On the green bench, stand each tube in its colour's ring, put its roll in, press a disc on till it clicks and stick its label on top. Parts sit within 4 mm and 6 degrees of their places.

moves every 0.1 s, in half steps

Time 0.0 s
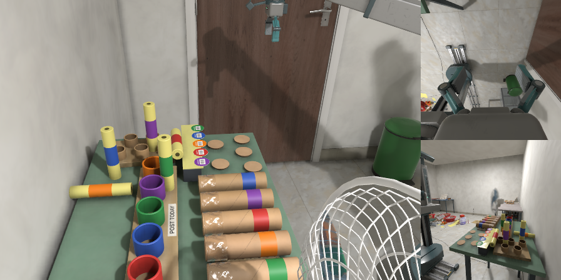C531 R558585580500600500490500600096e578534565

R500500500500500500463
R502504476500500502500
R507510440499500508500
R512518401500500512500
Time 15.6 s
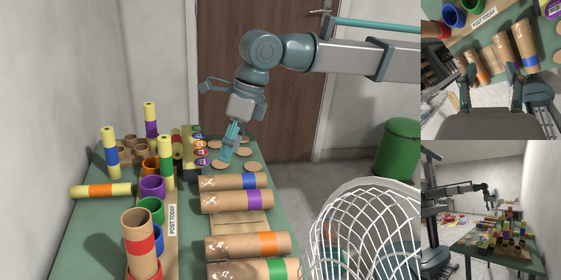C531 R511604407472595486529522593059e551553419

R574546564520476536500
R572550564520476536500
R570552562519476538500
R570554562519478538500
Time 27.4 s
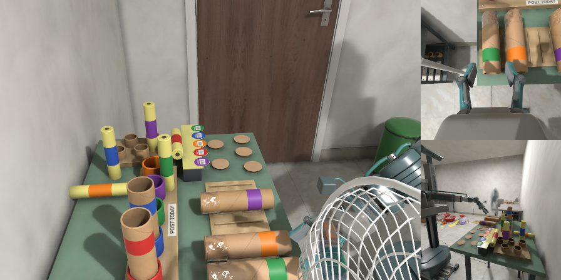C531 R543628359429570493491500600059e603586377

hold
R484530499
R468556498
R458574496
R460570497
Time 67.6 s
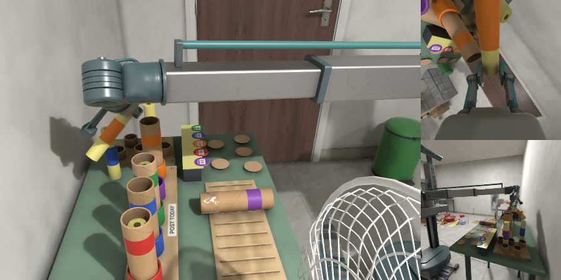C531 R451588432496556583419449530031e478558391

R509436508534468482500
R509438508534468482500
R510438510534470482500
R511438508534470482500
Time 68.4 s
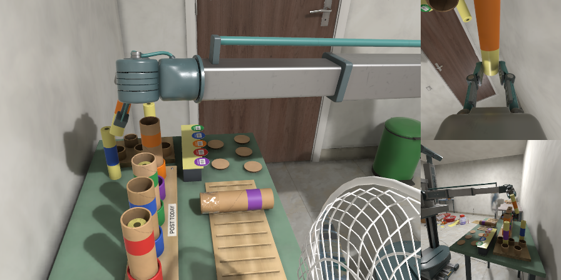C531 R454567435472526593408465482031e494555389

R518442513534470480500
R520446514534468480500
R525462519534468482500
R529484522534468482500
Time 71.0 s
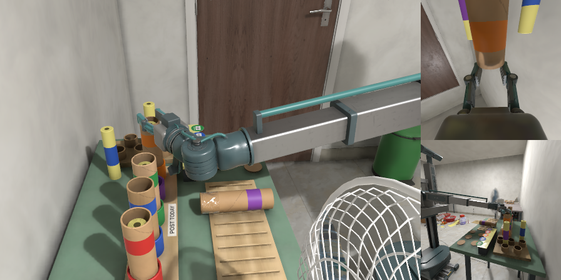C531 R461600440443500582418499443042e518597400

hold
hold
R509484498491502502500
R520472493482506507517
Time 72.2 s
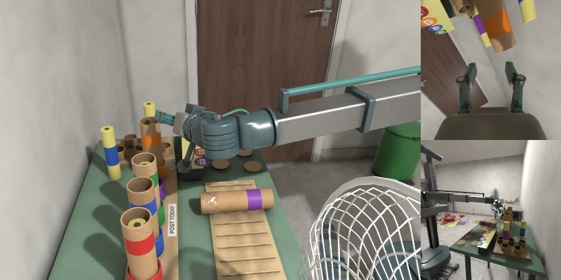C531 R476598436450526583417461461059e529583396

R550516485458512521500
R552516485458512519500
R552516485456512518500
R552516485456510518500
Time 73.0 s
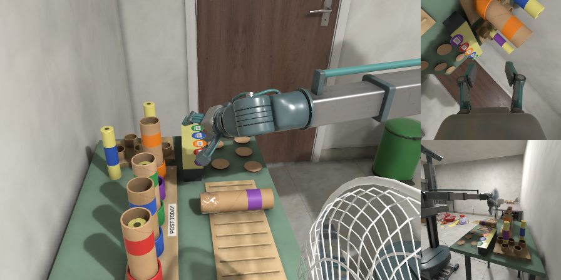C531 R493604431451552570426432499059e545574399

R550518483456510520500
R550518485456510520500
R550518485456512520500
R550518485458512519500
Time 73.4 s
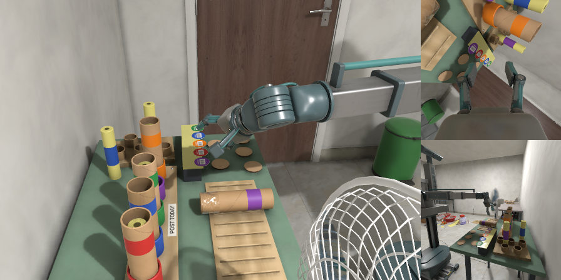C531 R501607428448562558435427520059e554572403

R548520482458512519500
R548520482458510519500
R548520482456510520500
R550520483456512520500
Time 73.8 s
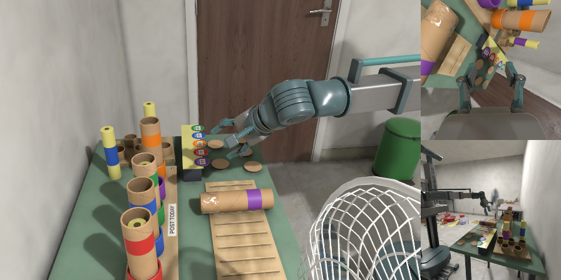C531 R509610425444569546445428542059e564571407

R550520483456512520500
R548520482458512521500
R548520484458510521500
R548520484458510521500
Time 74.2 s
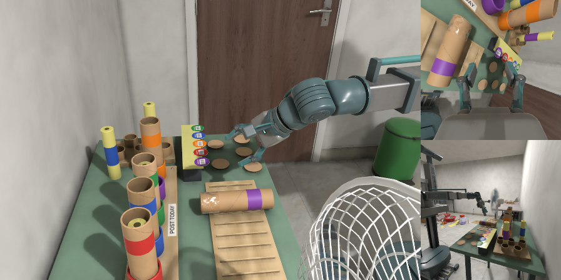C531 R516613423439572534455434560059e576573411

R548522484456510520500
R546522482456510518500
R546522482456512518500
R546522482458512519500
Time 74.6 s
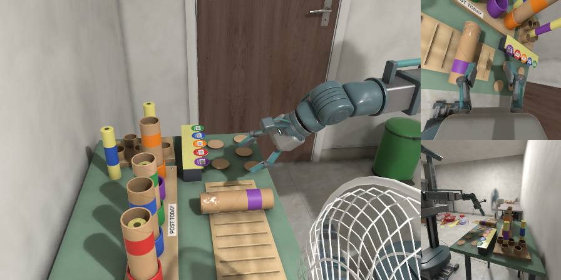C531 R524617420432571518467448579059e587576416

R546522482458512521500
R546524482458510521500
R546526484456510520500
R544526484456510520500
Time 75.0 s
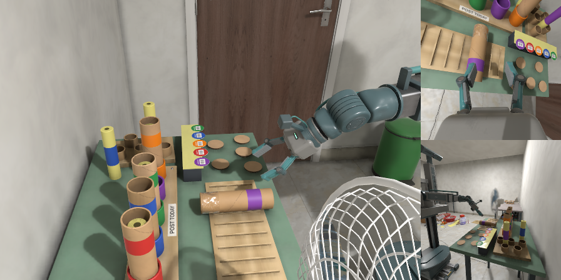C531 R532621417425566506478466591059e598581420

R542530483456510520500
R538532483458512521500
R530536483458512521500
R519538485460510519500
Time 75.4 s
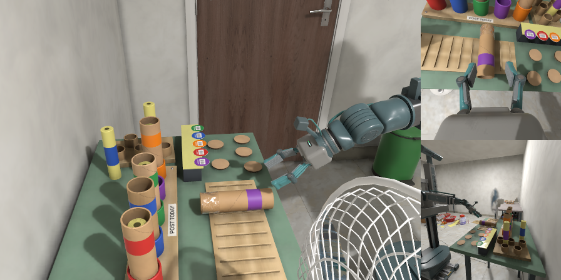C531 R538626414418557496487488598059e609589423

R510530490471506513500
hold
hold
hold
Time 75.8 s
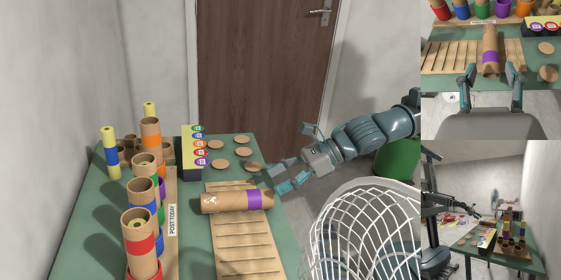C531 R539629413415551492490500600059e611595424

hold
R480528498
R460552497
R446568494
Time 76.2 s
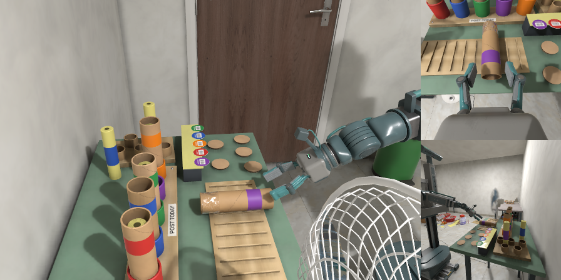C531 R537633413415551492490499600059e609597424

R448564495
R462552497
R472538499
R484524499
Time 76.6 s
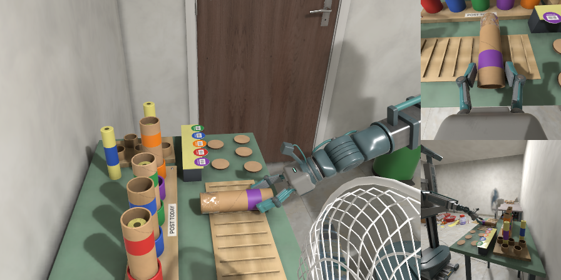C531 R529643412415551492490499600059e602605423

hold
hold
R500500500498500500489
hold
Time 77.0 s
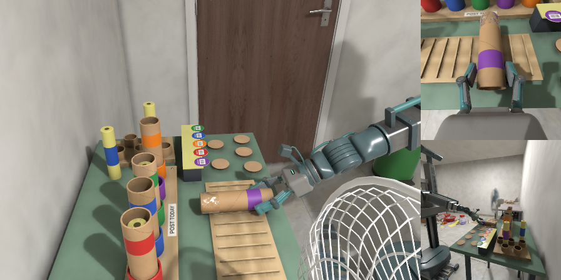C531 R529643412415552492490500600059e600607423

hold
hold
hold
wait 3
R500468500
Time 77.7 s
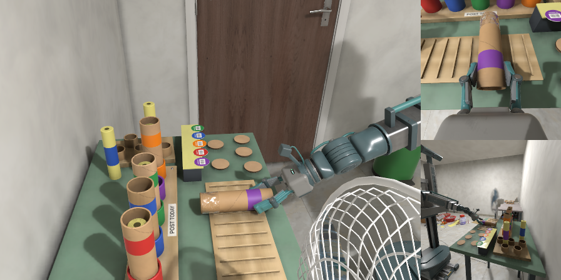C531 R529643412415552491490500600051e600607423

R498434500500502498500
R496410501496506491500
R489406502491512482500
R479416504487516473500
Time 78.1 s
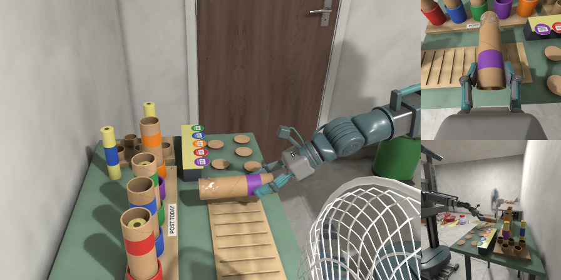C531 R528630412418557493494503600051e599595423

R469424504483520468500
R458434505482522466500
R452440505480522464500
R448444507480522464500
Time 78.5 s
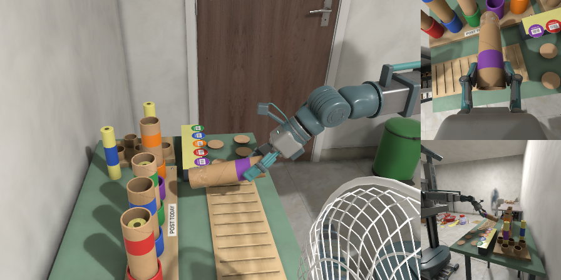C531 R521619413430571496508513599051e587580421

R444446508481522462500
R442448508481524462500
R440450507481524462500
R438452507480524464500
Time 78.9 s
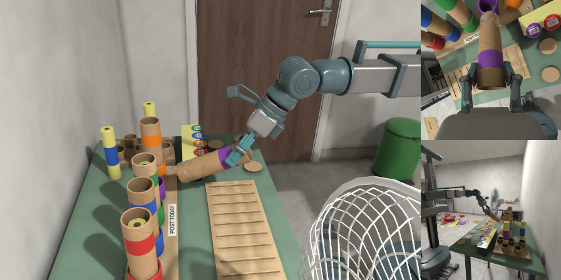C531 R512611414447584496525521595051e569566422

R437454509480522464500
R435456510480522464500
R435460508481522462500
R433460508481522462500
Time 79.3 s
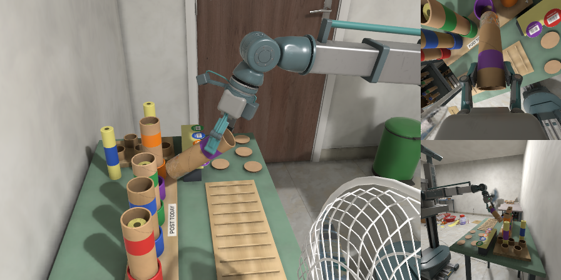C531 R501604415465593491541524588051e549555424

R433462508481522462500
R431462508480522464500
R429464509480524464500
R429466509480524464500
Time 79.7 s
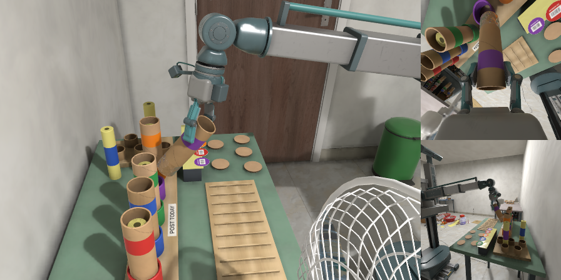C531 R490597417483597484557522579051e527547428

R427468509481522462500
R427470509481522462500
R427472509481522462500
R425478509481522462500
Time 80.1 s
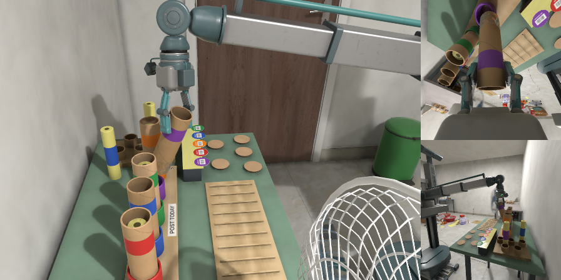C531 R478593418502597475571516569051e505542434

R425484509480522464500
R423492510480522464500
R427504509480522464500
R440522507482522464500
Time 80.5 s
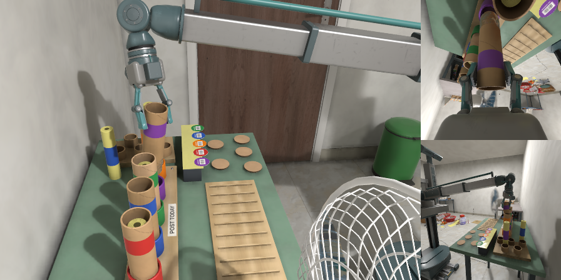C531 R466592419518591463581507558051e483543440

R454536506484520467500
R473532503488514477500
hold
hold
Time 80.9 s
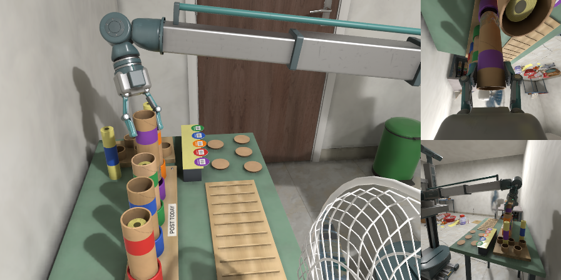C531 R461596420526586456586500551051e472550445

hold
hold
hold
R500524500
R500550500
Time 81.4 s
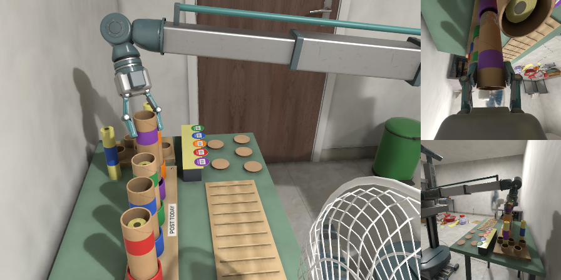C531 R462598420526586456586500551051e472551446

R500570500
R500574500
R500562500
R500548500
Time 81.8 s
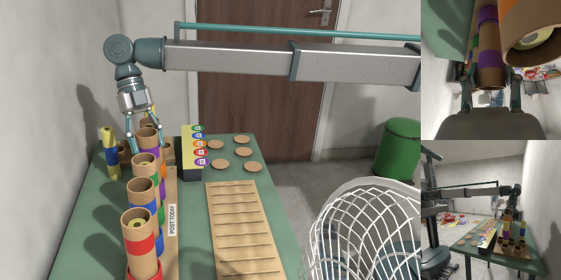C531 R462609420526586456586500551051e472561446

R500530500
hold
R500504500
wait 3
R500502500500500500513
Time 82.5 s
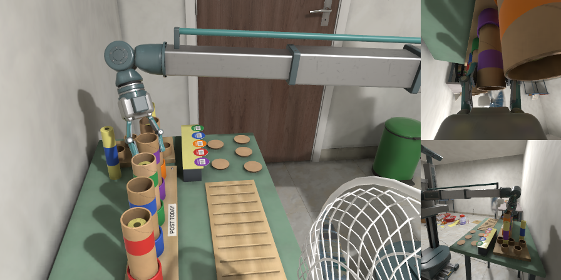C531 R462612420526586456586500551051e472564446

hold
hold
hold
hold
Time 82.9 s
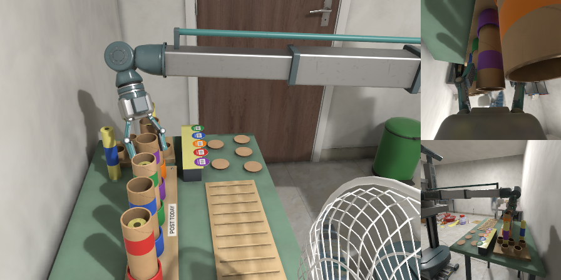C531 R462612420526586456586500551064e472564446

hold
R500494502
R497464506
R493430517502500500500
R488408541509500504500
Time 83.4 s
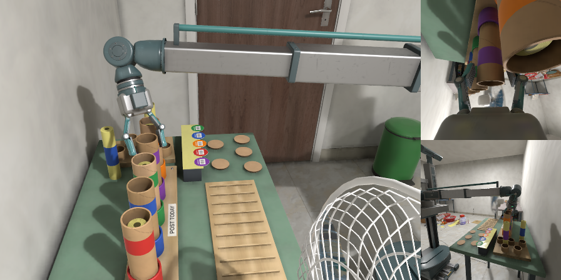C531 R461608421526586456586500551064e471560446

R487410571517498509490
R484426599524496515500
R485444617527494517500
R485460627529494520500
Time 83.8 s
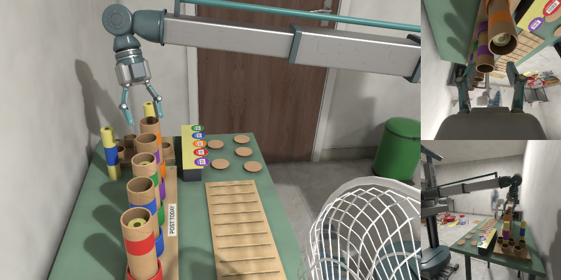C531 R459594434521592466585500553059e472545453

R486470634531494520500
R485480638531494520500
R485486638531494520500
R486498634531494518500
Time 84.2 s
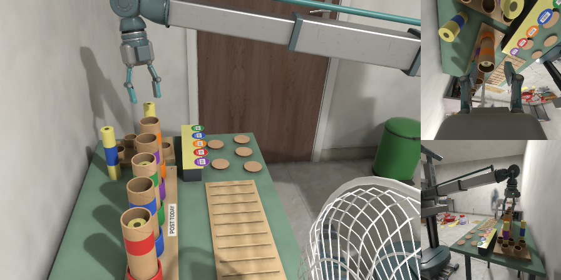C531 R456590456511598482583501555054e474539465

R485510623529494518500
R488524599526496515500
R491536570520496512500
R495532538513498508500
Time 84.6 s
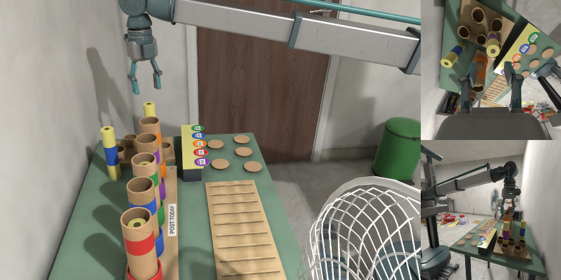C531 R454593474502600497582500558054e477540473

hold
R501506506504500503500
R502500502
hold
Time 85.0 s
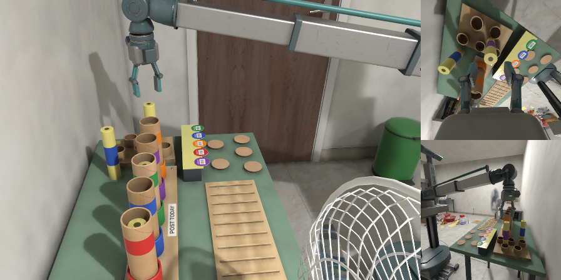C531 R454596476500600500581500558054e478542473

hold
R500524500
R500548500
R500560500
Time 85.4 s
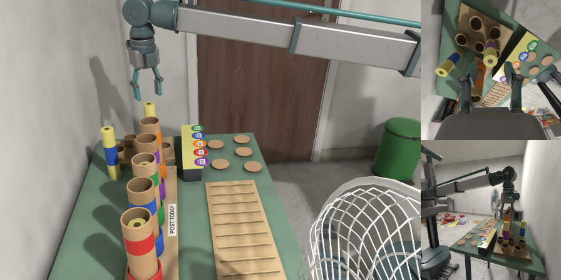C531 R454600476500600500581500558054e478545473

R500552500
R500532498
R500516498
hold
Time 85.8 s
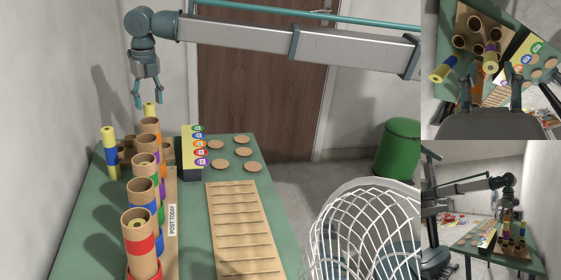C531 R454605476500600500581500558054e478551473

R500502500500500500476
hold
hold
hold
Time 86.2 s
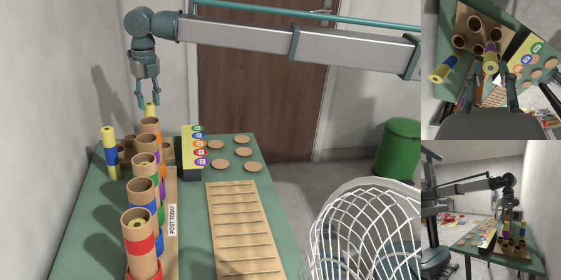C531 R454605476500600500581500558033e478551473

hold
hold
hold
hold
R500464500
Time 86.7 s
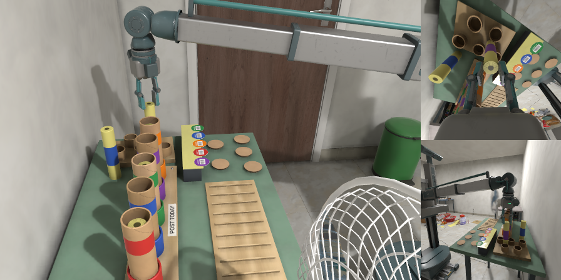C531 R454605476500600500581500558032e478551473

R500426500
R500386498
R501366494
R502360480
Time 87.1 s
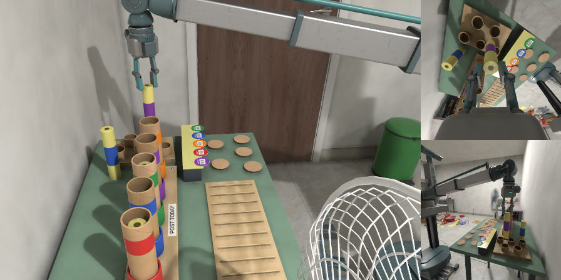C531 R454588475500600500581500558032e478538473

R505360464
R509368443
R510378425
R511392406
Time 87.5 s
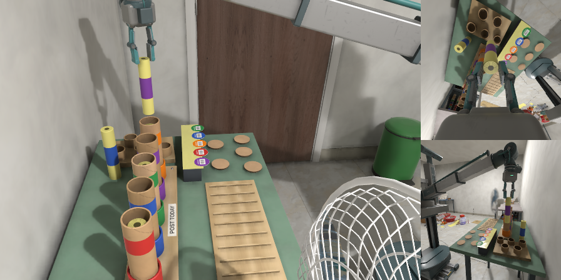C531 R455566466500600500581500558032e479518466

R514404393
R516418381
R519432373
R519448365
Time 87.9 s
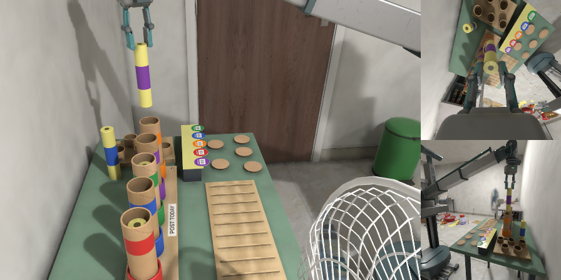C531 R458553447500600500581500558032e481505450

R519466361
R519494363
R517518373498500498500
R514542403
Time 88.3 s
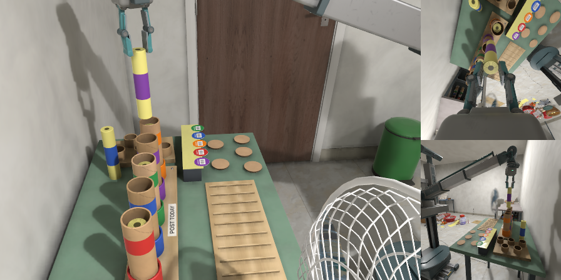C531 R461552425500600500581500558032e484502430

R508554436
R503546470
R502526488
hold
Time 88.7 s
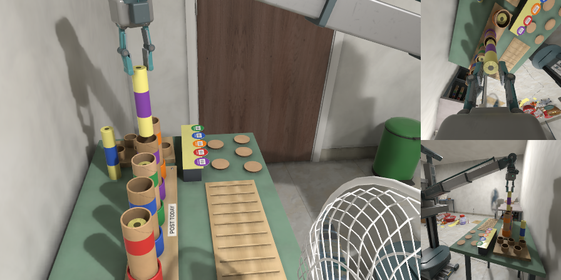C531 R462559420501600500581499558032e485509423

hold
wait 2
R500508500
R498522500
R498554498
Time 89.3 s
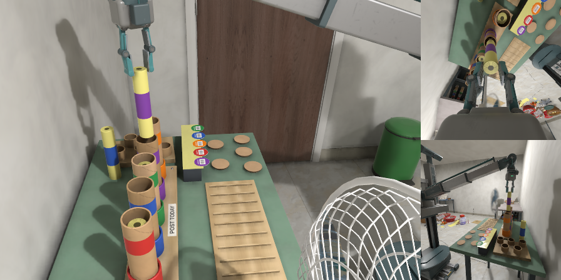C531 R462560419501600500581499558032e485510423

R498584498
R500606500
R500612500
R500614500
